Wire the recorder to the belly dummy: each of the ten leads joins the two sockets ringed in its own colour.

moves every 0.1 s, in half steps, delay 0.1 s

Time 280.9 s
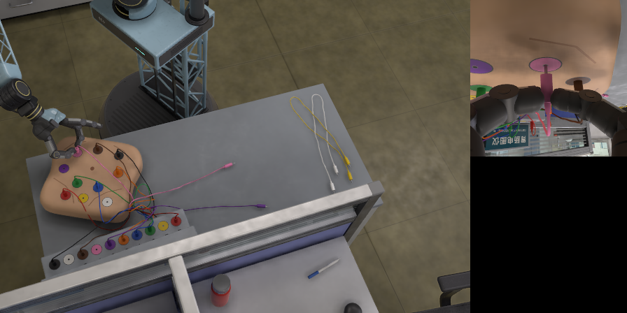C561 R387923484561575473549492586005t500484658i530611668m500512660r470603672e305846609

R497500503503500503500i500497502r500494503
Ri500493504m500489495
Ri500494504r500496502
hold
Ri500496502r500498501
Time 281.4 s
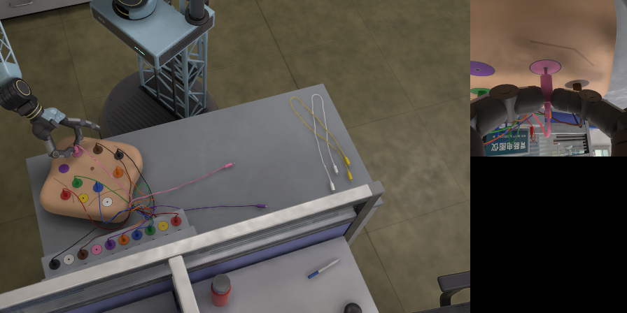C561 R386923485559577474550491586005t500484658i530604672m500512661r470596676e306842608

R498500501501500502500t500511493i500501499m500484490r500502499
R497502503504500505500t500512493i500503498r500506497
R497504503t500513493i500502498m500482490
R500508503501500504500t500512493m500483490
R500510503t500506497i500499500m500491496r500499500
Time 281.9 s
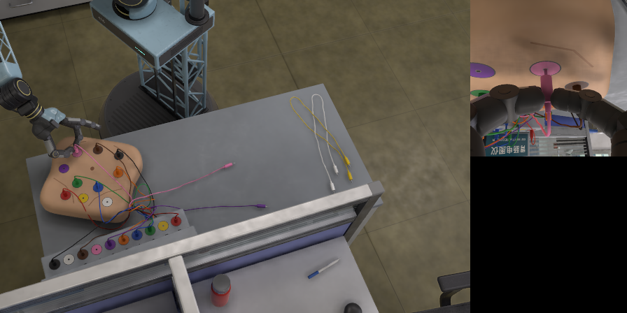C561 R386924485557578475550491586005t500484658i530604672m500512661r470601673e306840607

Rt500499500m500499500r500497502
Rm500500499
Rt500498500m500501500r500498501
Rt500498500m500502500
Rt500497500m500502500
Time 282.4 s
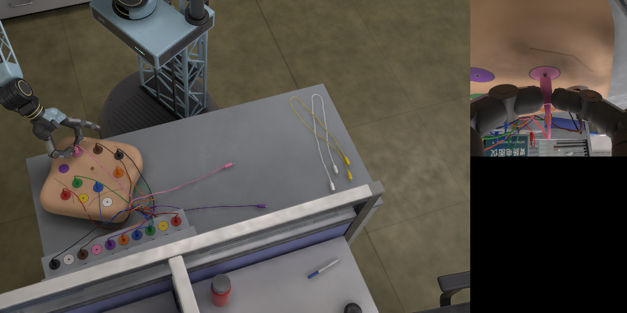C561 R386925485556579475550492586007t500483658i530604672m500513661r470597675e306840607

Rt500497500i500507496m500505500r500510495
Rt500499500i500514491m500504499r500516490
Ri500516489r500516490
Ri500513490r500516489
R503502497i500508493r500513491
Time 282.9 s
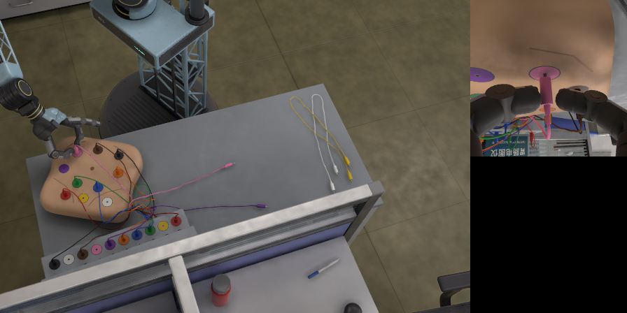C561 R386925485556579475550492586013t500481658i530618663m500517660r470613666e306840607

R508506493t500501500i500506495r500509492
R509506492t500504500m500496500
Rt500505500m500495500
R503500500m500495500
Rt500502498i500498501m500494497r500504496
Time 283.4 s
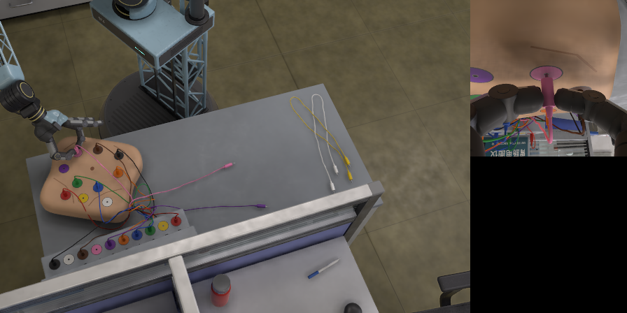C561 R387926484556579475550492586008t500484658i530625656m500515661r470619662e306840605

Rt500509494i500495505m500484490r500502499
Rt500515489i500493506m500475482r500498502
R500502500t500517488i500492506m500474481r500494504
R500506503t500519488i500492506m500474482r500492506
R498512504i500492506m500474483r500492506
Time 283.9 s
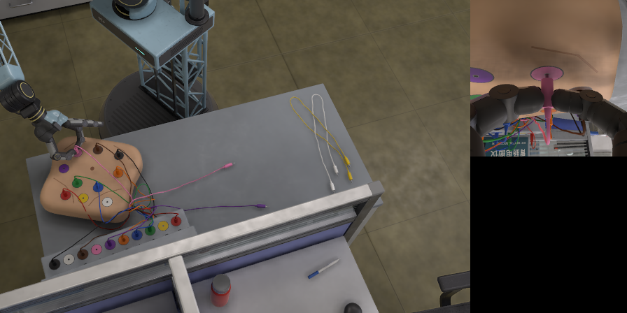C561 R387926484556579475550492586006t500484658i530617663m500512659r470615665e306840605

R500518503i500492505r500492505
R500520503502500499500i500492505r500492505
R501520502i500492505
R501518502i500492505r500494503
Rt500518489i500492505m500473482
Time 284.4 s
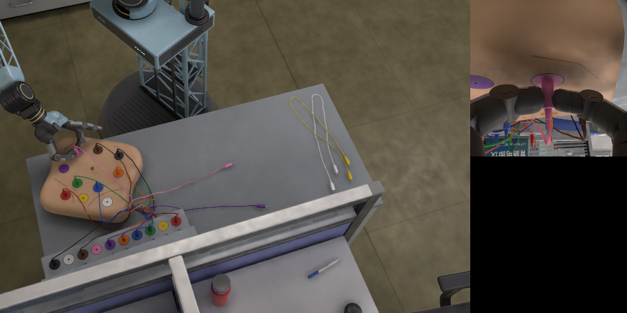C561 R387928484557578474550492586006t500484657i530605671m500513659r470605672e306841605

Ri500493504r500495503
Rr500495502
hold
R503514503
R503510503t500517490i500499500m500474483r500497501
R501506502t500508495m500486493r500499500
R501500502t500500499i500501500m500499500r500501500
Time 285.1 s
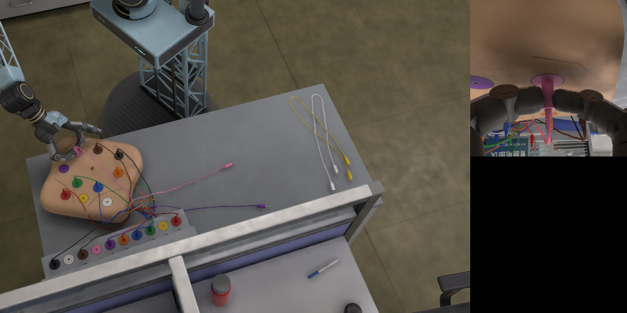C561 R387928484557578475550492586006t500484657i530597676m500513659r470596676e306841605

R501498502t500499500m500500501
Rm500501500
Rt500499500
Rm500501499
Rt500497499m500503499
Rt500497500
Rt500497500
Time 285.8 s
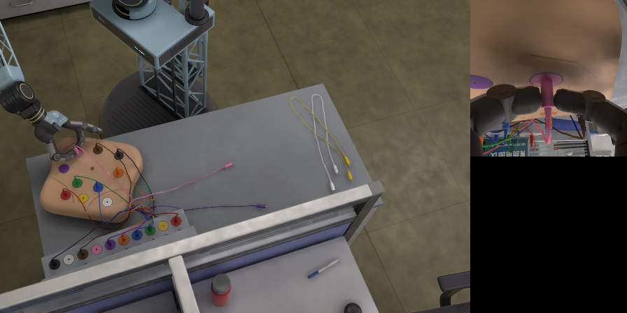C561 R387928484557578475550491586013t500480657i530598676m500516659r470597675e306841605

R497492503t500499501i500510494m500502501r500510494
R491478508i500518489r500517490
R487452509501500504500i500518488r500516490
R487424509506498510500i500516488r500515489e511430504
R519416507513498521500i500509492r500512491e519414473
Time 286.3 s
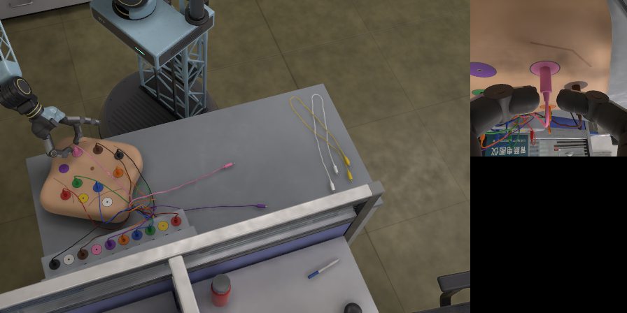C561 R384919486554581476550492586016t500479658i530615665m500518659r470615665e307833607

R565424502519498528500i500510492r500509493e525422428
R601450497520500533500i500508493r500505496e532432393
R615476493519500531500i500503497r500502498e539434377
R615496493518504527500i500504496e554426369
R611500494517510523500i500502498e567416373
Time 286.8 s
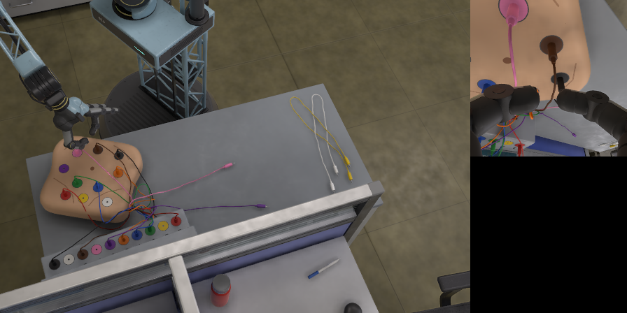C561 R406908486532594490553491584016t500479658i530622659m500518660r470624657e316814582

R607500495514518519500i500502498e578416382
R601500495513522518500e585422390
R598502494514528517500e590434393
R600504496515534514500e594444398
R601506495513540512500e595454402
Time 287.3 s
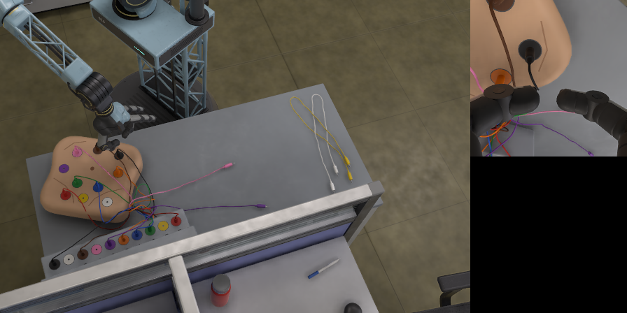C561 R432909485515599498571491569016t500479658i530624657m500518660r470624657e339796554

R604510495513546510500
R605514494512550508500
R610520495510558505500
R610524495507564502500e599482428
R608528497503566500500e595486436
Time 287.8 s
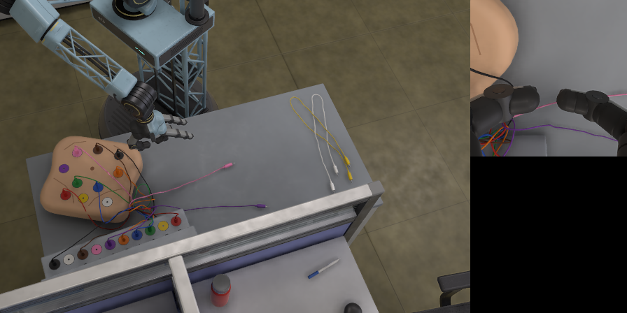C561 R459913484508600502596492528016t500479658i530624657m500518660r470624657e366787532

R601532495502566499500
R597534496499564498500
R592538497499564498500
R591542498499564498500e604494458
R591546498499566498500e607502458
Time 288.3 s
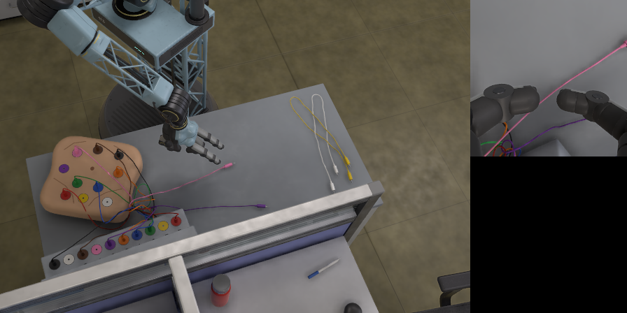C561 R484922483507600498595492471016t500479658i530624657m500518660r470624657e393784519

R592548497499566498500e612506461
R591548498499564498500e615508464
R588548498499560498500e611512470
R580550497497558500500e607518474
R577556497497556500500
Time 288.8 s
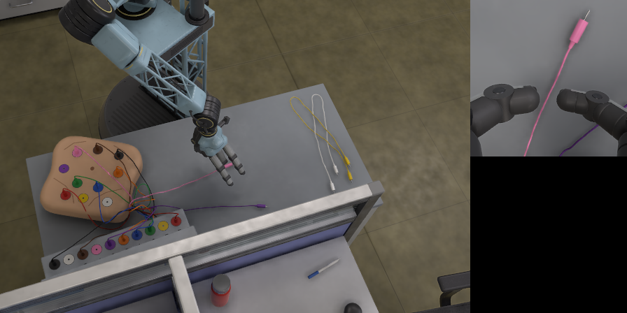C561 R507935483505600494565492425016t500479658i530624657m500518660r470624657e422787511

R560554499499548498500
R533548501499534498500
R508534501499520498500
hold
R499504498499502498500
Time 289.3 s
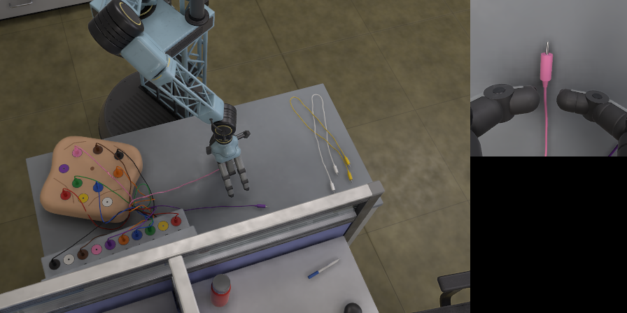C561 R515946483503600493543492410016t500479658i530624657m500518660r470624657e436792508

hold
hold
R507504505500500500500
R512510508500502500500
R513520510
